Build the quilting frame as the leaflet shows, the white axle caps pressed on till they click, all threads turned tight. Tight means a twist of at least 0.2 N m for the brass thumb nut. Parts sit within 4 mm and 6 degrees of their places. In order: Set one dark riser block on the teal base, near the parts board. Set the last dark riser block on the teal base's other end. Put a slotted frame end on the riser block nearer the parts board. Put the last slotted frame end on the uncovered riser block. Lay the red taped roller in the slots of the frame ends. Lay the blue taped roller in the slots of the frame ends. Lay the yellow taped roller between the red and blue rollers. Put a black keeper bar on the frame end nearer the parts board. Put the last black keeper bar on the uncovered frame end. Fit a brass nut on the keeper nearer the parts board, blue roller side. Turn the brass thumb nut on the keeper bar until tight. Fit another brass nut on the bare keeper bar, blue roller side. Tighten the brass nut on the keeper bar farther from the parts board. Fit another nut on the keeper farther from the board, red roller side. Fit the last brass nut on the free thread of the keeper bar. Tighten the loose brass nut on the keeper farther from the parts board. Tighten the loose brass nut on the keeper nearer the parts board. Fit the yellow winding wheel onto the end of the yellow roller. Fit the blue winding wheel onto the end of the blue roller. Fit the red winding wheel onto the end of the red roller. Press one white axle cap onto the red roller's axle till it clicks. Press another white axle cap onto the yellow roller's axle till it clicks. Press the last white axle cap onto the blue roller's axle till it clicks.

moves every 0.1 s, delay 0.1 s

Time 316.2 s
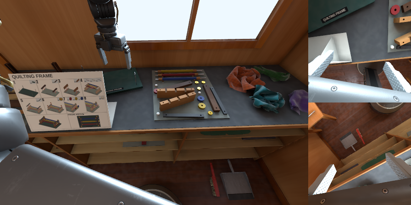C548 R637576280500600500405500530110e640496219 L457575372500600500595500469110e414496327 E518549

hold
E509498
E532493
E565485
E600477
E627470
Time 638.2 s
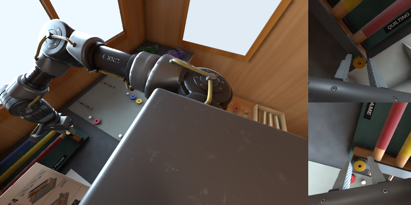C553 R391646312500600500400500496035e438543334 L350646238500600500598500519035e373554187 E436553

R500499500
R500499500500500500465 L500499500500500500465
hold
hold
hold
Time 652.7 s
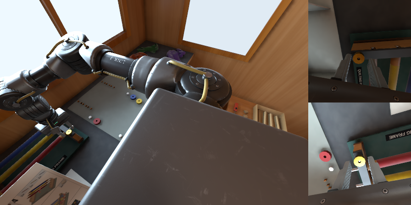C553 R391641312500600501449501414037e441552338 L350641238500600500431500572037e374542190 E436553

R514470522505487499500e509466511 L501483499
R519488528506483498518
R521501532507481497500
R520506531507481497500
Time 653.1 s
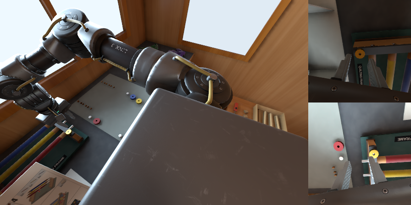C553 R397631321500600508466507406045e444540343 L350635238500600500431500572037e373537189 E436553

R521508530507480497500
R522508529507480496500
R523509528508481496500
R523509527508481495500e508495509
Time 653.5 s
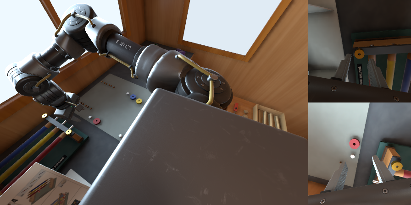C553 R405635333501598518493518402055e449539349 L350635238500600500431500572037e374537189 E436553

R523510526507481495500
R524509527507481494500
R525510525507482494500
R525510525507482494500
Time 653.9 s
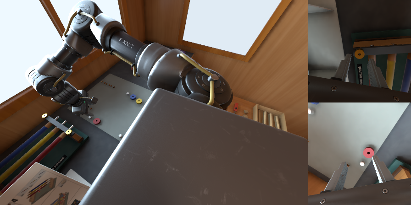C553 R416639345503596529524528407055e453538354 L350636238500600500431500572037e374537189 E436553

R526511523507482493500
R527511523507482493500
R527511522507482492500
R527511522507482492500e505504506 L500500500
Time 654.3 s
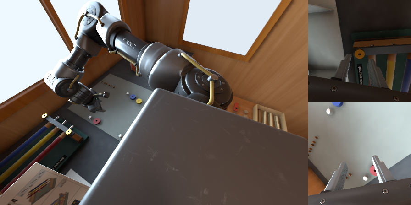C553 R425643353503593538546532417055e456539357 L350636238500600500430500572037e374537189 E436553

R528511521507483491500e504502504
R529511520507483490500 Le501497502
R529512519507483490500
R529511519507483490500
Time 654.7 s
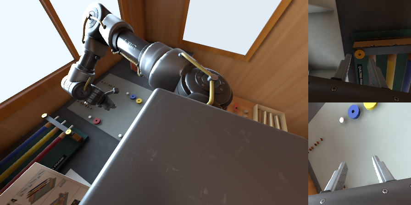C553 R436647362504588547568532434055e458541360 L350635238500600500430500572037e374537189 E436553

R530512518507483489500
R531512518507484489500
R531513516507484489500
R532514516506485488500
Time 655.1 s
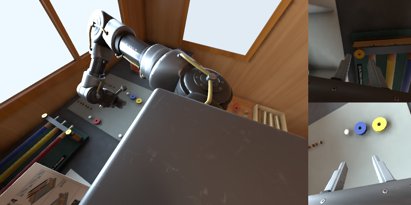C553 R448652369504583556585526455055e459545361 L350635238500600500430500572037e374536189 E436553

R532514515506484488500
R533514515507485487500e507527506
R533516513507485487500e510533507
R533518512507486487500e511536506
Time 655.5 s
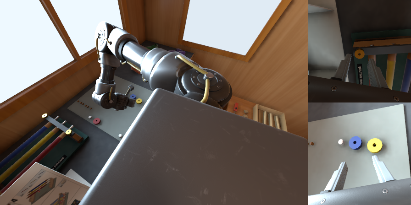C553 R461658375505576564596513476055e461553363 L350635238500600500430500572037e374536189 E436553

R528517511505488489500e511531504
R521514508504491492500e510526503
R511508504502496495500
R504503501501499498500
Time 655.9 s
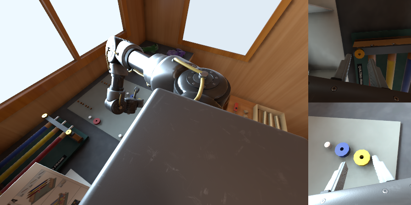C553 R471665379505571570600500492055e466567365 L350635238500600500431500572037e374536189 E436553

hold
hold
hold
R500503503
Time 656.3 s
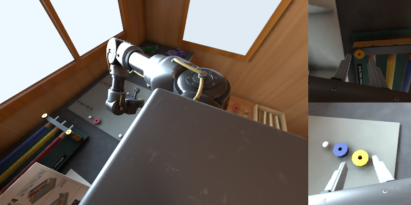C553 R471665379506571570600500492055e466567365 L350636238500600500430500572037e374536189 E436553

R501506507
R502511512
R501514514
R501514513
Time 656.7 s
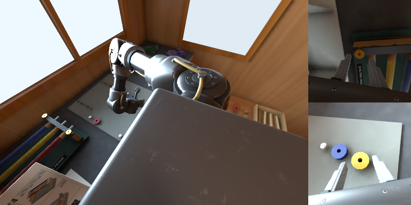C553 R472668382506571570600500492055e468568367 L350636238500600500430500572037e374536189 E436553

R501510509
hold
hold
hold
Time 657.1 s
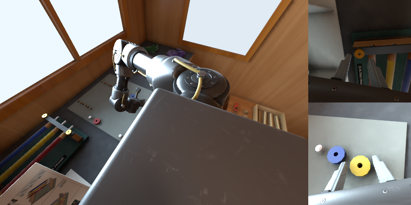C553 R472671385506571570600500492055e471570368 L350635238500600500430500572037e374536189 E436553

R500500500500500500460
R500500500500500500460
R500500500500500500460
R500500500500500500460
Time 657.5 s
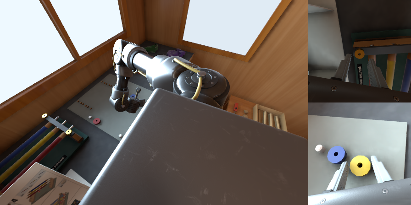C553 R472671385506571570600500492041e471570368 L350636238500600500430500572037e374536189 E436553

R500500500500500500490
R500500500500500500490
R500500500500500500490
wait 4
R499491499
R495481497498500501500
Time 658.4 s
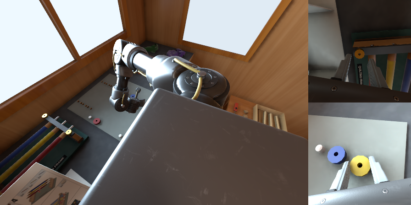C553 R472671385506571570600500492041e471569368 L350636238500600500430500572037e374536189 E436553

R485471493493501504500
R475468488489502506500
R466473483485502507500
R461483481482502507500e526475516
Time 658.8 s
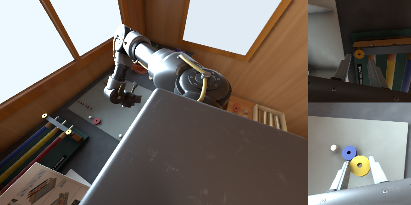C553 R465660382503578563599504490041e474559372 L350636238500600500430500572037e374536189 E436553

R458489480481503508500e528488515
R458491481481503508500e526496514
R458492480481503508500e518498509
R457491479481503508500
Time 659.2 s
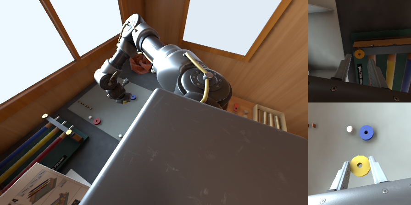C553 R446656373495593538598512484041e485553378 L350636238500600500431500572037e374537189 E436553

R457490479481504507500
R458491479481504507500
R459491479481504507500
R459492479480503507500
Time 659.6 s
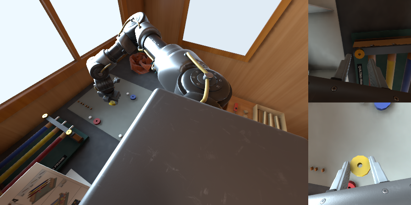C553 R430652365487598513595516475041e485552379 L350636238500600500430500572037e374537189 E436553

R458491479480503506500
R458491479480504506500
R458491478480504505500
R458492478480504505500
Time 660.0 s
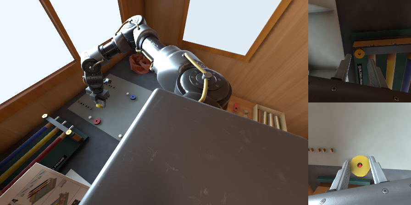C553 R415649357480598490593515467041e483554377 L350636238500600500430500572037e374537189 E436553

R458491479480503505500e481507490
R459492480481503505500e481508488
R457490480480503504500e477512484
R459492479480504504500e476517484
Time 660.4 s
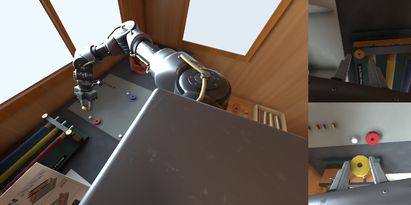C553 R398646349474590466591511459041e475557373 L350636238500600500430500572037e374537189 E436553

R458493479480504504500
R460494480481503503500
R466496483484502503500
R474498487487502502500
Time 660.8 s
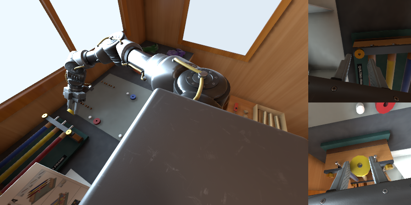C553 R382642341468576444589503454041e465563365 L350636238500600500430500572037e374536189 E436553

R486499494
R496499498
R500499500500500501500
hold
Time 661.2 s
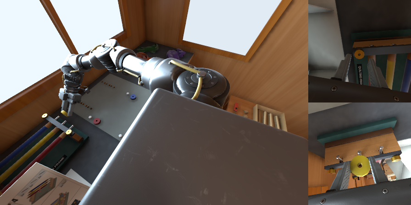C553 R377642338466571438588500452041e458567359 L350636238500600500430500572037e374536189 E436553

hold
R500506499
R499514498
R498522496
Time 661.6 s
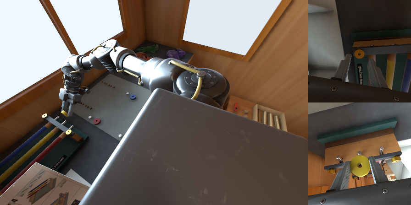C553 R377643338466571438588501452041e458568359 L350636238500600500430500572037e374536189 E436553

R498525494
R498522493
R498515494
R498506497
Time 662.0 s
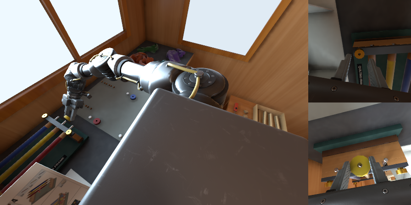C553 R376652336466571438588500452041e456573354 L350636238500600500431500572037e374536189 E436553

R499502499
R499500498
R498500495500500499500
R497500493
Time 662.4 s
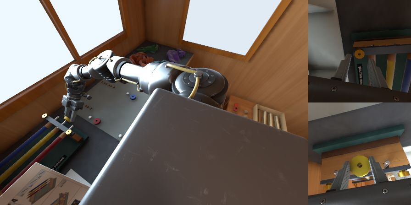C553 R375653335466571438588500452041e454575352 L350636238500600500430500572037e374536189 E436553

R496499494
R498500496
hold
hold
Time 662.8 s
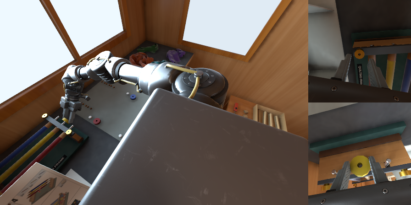C553 R374653333467571438588500452041e453575351 L350636238500600500430500572037e374536189 E436553

hold
hold
R497500494
R494500488
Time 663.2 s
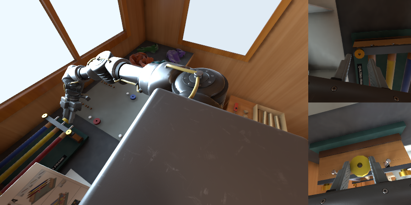C553 R374653333467571438588500452041e453575351 L350636238500600500430500572037e374536189 E436553

R493500486
R494500489
R497500494
hold
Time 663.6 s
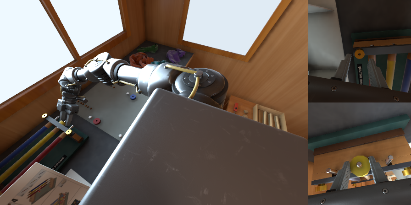C553 R372653329467571438588500452041e452575349 L350636238500600500430500572037e374536189 E436553

hold
hold
hold
R499500498500500501510
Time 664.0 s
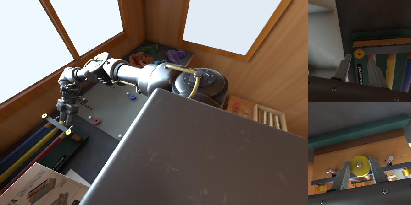C553 R372653329467571438588500452041e452575349 L350636238500600500430500572037e374536189 E436553

hold
hold
hold
hold
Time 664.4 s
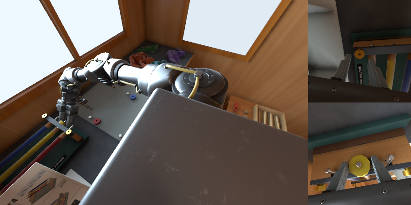C553 R371654328466571438588500452051e452575349 L350636238500600500430500572037e374536189 E436553

hold
R504493506
R508485513
R516475524503499500500
R524471530506498500500
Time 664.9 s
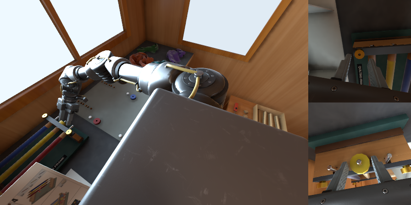C553 R373650332466571439588501452051e456571355 L350636238500600500430500572037e374537189 E436553

R532476532512498501500
R536488528516497501507
R538499525519495501500
R536504523520495500500e528480522
